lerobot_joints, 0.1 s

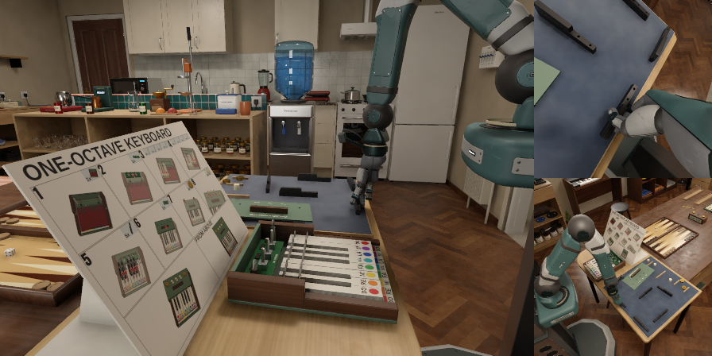R joints 11 35 140 5 75, 359 -23 31, -4 60 -80, 6 -80 -60, 0, tips 45 59 110, 20 45 120, 6 40 64. Torso joints 635. Base. Camera 293 827 341, 37 -89 -28, -93 -38 -1
{"j1.pos": 11.3, "j2.pos": 34.9, "j3.pos": 140.2, "j4.pos": 4.9, "j5.pos": 74.5, "grip.pos": 0, "thumb_x.pos": 45.3, "thumb_y.pos": 59.1, "thumb_z.pos": 110.2, "index_x.pos": 20.0, "index_y.pos": 44.7, "index_z.pos": 119.5, "middle_x.pos": 5.6, "middle_y.pos": 40.0, "middle_z.pos": 63.8, "t1.pos": 635.2, "forward.pos": 0.0, "left.pos": 0.0, "turn_left.pos": 0.0}

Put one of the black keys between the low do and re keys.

{"j1.pos": 11.3, "j2.pos": 33.9, "j3.pos": 140.5, "j4.pos": 5.7, "j5.pos": 74.5, "grip.pos": 0, "thumb_x.pos": 41.9, "thumb_y.pos": 58.5, "thumb_z.pos": 111.2, "index_x.pos": 20.0, "index_y.pos": 45.1, "index_z.pos": 119.6, "middle_x.pos": 5.5, "middle_y.pos": 40.0, "middle_z.pos": 64.4, "t1.pos": 635.2, "forward.pos": -0.1, "left.pos": 0.0, "turn_left.pos": 0.0}
